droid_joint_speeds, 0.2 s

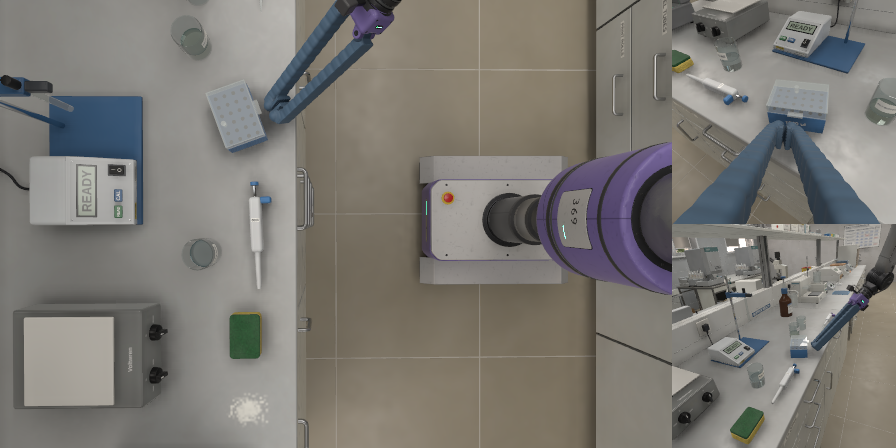R joints 39 49 113 87 44 36, 766 -237 49, 59 41 -70, 46 -88 -13, 0. Torso joints 277. Camera 670 3 1028, -2 1 -100, -100 0 2

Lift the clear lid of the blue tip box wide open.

[-0.09, 0.06, -0.10, 0.05, -0.03, 0.05, 1.00, 0.000]
